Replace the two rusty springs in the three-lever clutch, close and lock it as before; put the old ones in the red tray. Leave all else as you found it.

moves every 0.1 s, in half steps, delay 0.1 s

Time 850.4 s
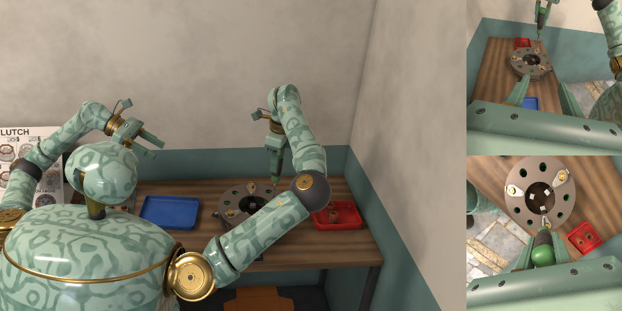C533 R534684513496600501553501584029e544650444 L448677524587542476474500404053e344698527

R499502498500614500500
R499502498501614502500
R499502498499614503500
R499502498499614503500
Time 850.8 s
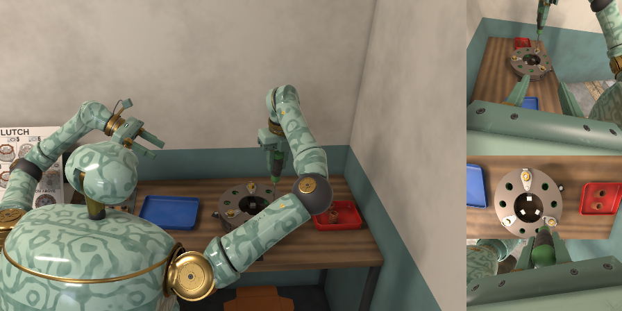C533 R534684513499600502598501520029e545652444 L448677524587542476474500404053e344698527

R499502498498614501500
R497502499500614500500
R497502499500614500500
R499502498501614502500
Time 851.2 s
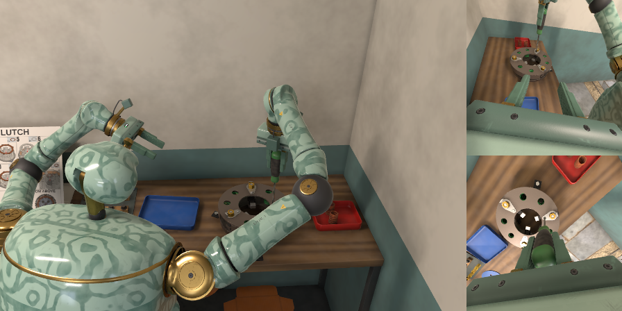C533 R534684513502600502582500442029e546654445 L448677524587542476474500404053e344698527

R500502500499614503500
R500502500499614503500e504520513
R497502499501614502500
R499502498501604502500
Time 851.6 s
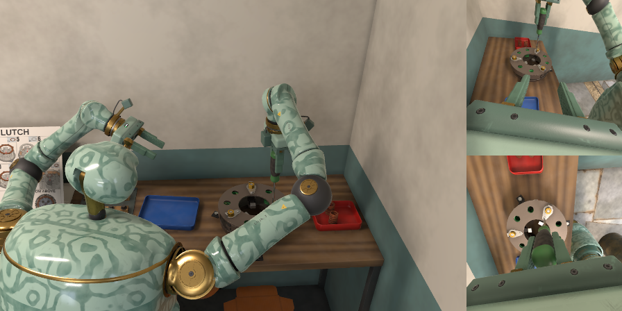C533 R534684513503600499514499401029e546656447 L448677524587542476474500403053e344698527

R499496498
R500492500501500502500
R498490501500446500500
R496494501502410499500
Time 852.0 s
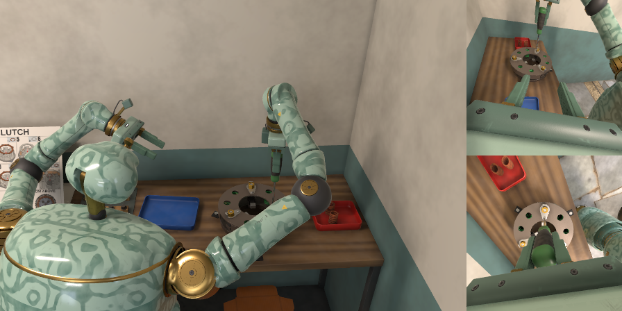C533 R534684513502600498488498401029e546657449 L448677525587542476474500404053e344698527

R496498501502394499500
R497498499500392500500
R499498496500392500500
R499498496502392499500
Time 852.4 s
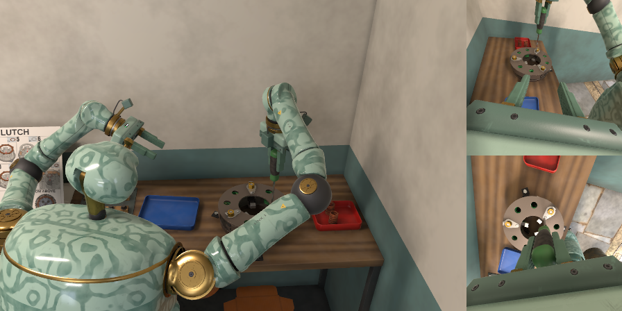C533 R534683513502600501559500419029e546655447 L448677524587542476474500404053e344698527

R499498496501392502500
R499498498500392500500
R499498498502392499500
R499498496502392499500
